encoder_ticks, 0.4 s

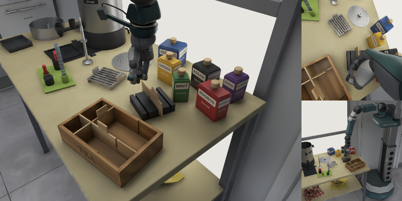R joints -14 80 85 14 63, 511 148 112, -38 46 -80, 53 -60 -59, 0, tips 18 38 107, 19 51 108, 6 43 74. Torso joints 935. Camera 37 368 473, 68 -39 -62, -50 -87 -1
1892,2961,3009,2208,2765,0,18,38,107,19,51,108,6,43,74,935

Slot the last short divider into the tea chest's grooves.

1934,2952,3052,2179,2930,1,18,42,105,19,50,107,6,43,72,935
